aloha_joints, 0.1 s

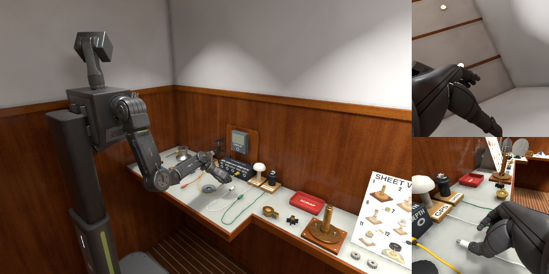R joints -5 20 -2 97 -25 -69 120, 473 -410 79, 59 -4 -80, -8 -100 -1, 14, tips 12 20 105, 13 58 105, 5 36 62, -8 34 56, -18 32 50. L joints -22 13 -10 135 12 47 -87, 352 201 488, 52 50 70, 6 79 -61, 81, tips 13 10 103, 18 -89 104, 3 -90 105, -11 -90 102, -24 -88 86. Torso joints 917. Base. Camera -415 -1002 731, 72 60 -35, 63 -78 -3
[-0.381, 0.231, -0.176, 2.349, 0.207, 0.828, -1.518, 1.00, 0.013, 0.010, 0.103, 0.018, -0.089, 0.104, 0.003, -0.090, 0.105, -0.011, -0.090, 0.102, -0.024, -0.088, 0.086, -0.084, 0.357, -0.033, 1.691, -0.437, -1.196, 2.098, 0.18, 0.012, 0.020, 0.105, 0.013, 0.058, 0.105, 0.005, 0.036, 0.062, -0.008, 0.034, 0.056, -0.018, 0.032, 0.050, 0.917, 0.000, 0.000, 0.000]

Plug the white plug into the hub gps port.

[-0.380, 0.230, -0.176, 2.348, 0.208, 0.827, -1.518, 1.00, 0.013, 0.010, 0.103, 0.018, -0.089, 0.104, 0.003, -0.090, 0.105, -0.011, -0.090, 0.102, -0.024, -0.088, 0.086, -0.086, 0.343, -0.038, 1.592, -0.485, -1.119, 2.150, 0.18, 0.012, 0.021, 0.105, 0.012, 0.058, 0.105, 0.005, 0.036, 0.062, -0.008, 0.034, 0.055, -0.018, 0.032, 0.050, 0.917, 0.000, 0.000, 0.000]
